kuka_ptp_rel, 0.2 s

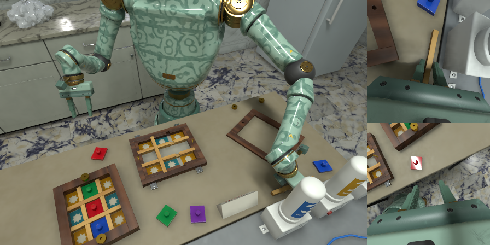R joints 15 21 -2 125 80 -134 -137, 441 -259 133, 39 16 -91, 42 -91 2, 50. L joints 58 56 -75 66 81 -99 -3, 446 567 20, -16 48 -86, 79 58 18, 22. Torso joints 359. Base. Camera 919 288 761, -65 -18 -74, -28 96 1

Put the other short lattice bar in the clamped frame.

L: PTP_REL {A1 -0.06, A2 -0.05, A3 -0.05, A4 -0.06, A5 -0.01, A6 -0.01, A7 0.05}
L: GRIP(0.0)
